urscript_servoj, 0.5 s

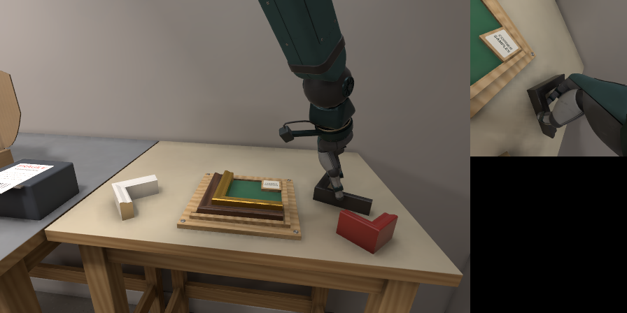R joints 32 65 72 15 -43, 629 -364 31, -22 -34 -91, 97 4 -24, 10, tips 16 30 125, 15 66 125, 6 43 67. Torso joints 730. Camera 98 -302 296, 89 28 -36, 31 -95 2
servoj([0.5520, 1.1283, 1.2532, 0.2573, -0.7418])
rq_move(229)
set_thumb([0.016, 0.030, 0.125])
set_index([0.015, 0.066, 0.125])
set_middle([0.006, 0.043, 0.067])
set_torso([0.730])

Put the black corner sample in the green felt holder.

servoj([0.5517, 1.0873, 1.4112, 0.0002, -1.0503])
rq_move(255)
set_thumb([0.015, 0.034, 0.124])
set_index([0.015, 0.061, 0.124])
set_middle([0.006, 0.043, 0.068])
